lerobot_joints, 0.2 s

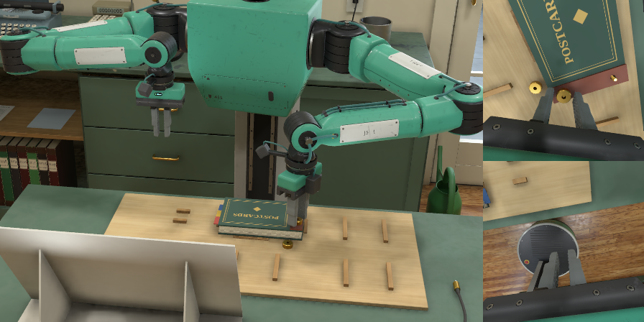R joints 89 43 -79 135 -83 97 82, 381 -141 154, -1 0 -100, 18 -98 0, 15. L joints 84 53 -91 115 85 -86 133, 518 234 58, 0 -1 -100, -94 35 -1, 31. Torso joints 595. Base. Camera 1910 500 915, -86 -24 -45, -28 96 2
{"right_j1.pos": 89.0, "right_j2.pos": 43.0, "right_j3.pos": -79.5, "right_j4.pos": 135.4, "right_j5.pos": -83.3, "right_j6.pos": 97.5, "right_j7.pos": 82.5, "right_grip.pos": 14, "left_j1.pos": 84.5, "left_j2.pos": 52.5, "left_j3.pos": -90.7, "left_j4.pos": 115.4, "left_j5.pos": 84.5, "left_j6.pos": -86.4, "left_j7.pos": 132.8, "left_grip.pos": 28, "t1.pos": 595.1, "forward.pos": 0.0, "left.pos": 0.0, "turn_left.pos": 0.0}

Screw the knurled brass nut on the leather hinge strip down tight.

{"right_j1.pos": 89.5, "right_j2.pos": 43.0, "right_j3.pos": -79.0, "right_j4.pos": 135.3, "right_j5.pos": -82.5, "right_j6.pos": 97.8, "right_j7.pos": 82.5, "right_grip.pos": 14, "left_j1.pos": 85.1, "left_j2.pos": 52.4, "left_j3.pos": -90.7, "left_j4.pos": 115.5, "left_j5.pos": 84.9, "left_j6.pos": -86.8, "left_j7.pos": 159.5, "left_grip.pos": 0, "t1.pos": 589.2, "forward.pos": 0.1, "left.pos": -0.1, "turn_left.pos": 0.0}
